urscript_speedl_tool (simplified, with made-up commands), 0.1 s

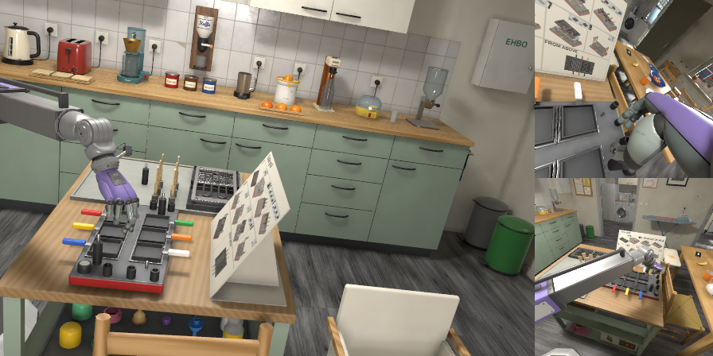R -260 585 1114, 0 100 0, 76 0 -65, 33, tips 15 23 122, 24 71 123, 6 71 123, -8 31 78, -18 32 70. Base. Camera 1580, 6 34 94, 99 -17 0

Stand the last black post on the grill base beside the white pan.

speedl(in_tool([0.004, 0.003, 0.003, 0.01, -0.02, 0.00]), a=5)
rq_move(165)
set_thumb([0.000, 0.000, 0.000])
set_index([0.000, 0.000, 0.000])
set_middle([0.000, 0.000, 0.000])
set_ring([0.000, 0.000, 0.000])
set_little([0.000, 0.000, 0.000])
set_base([0.230, 0.045, 0.00])
